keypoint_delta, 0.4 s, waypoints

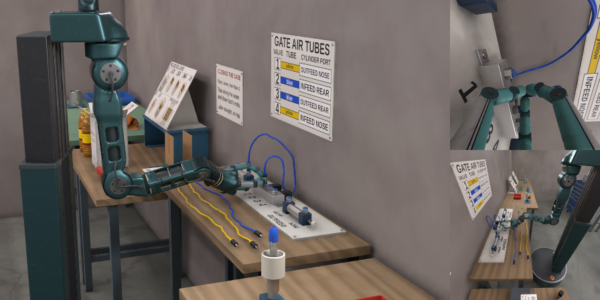R 115 626 2228, 94 3 34, 22 -81 -54, 9, tips 0 -7 147, 8 5 150, -19 11 153. Base. Camera 697, 0 23 97, 100 1 0

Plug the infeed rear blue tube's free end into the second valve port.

R472492481494514512501487497t500487504i509506501m498501499
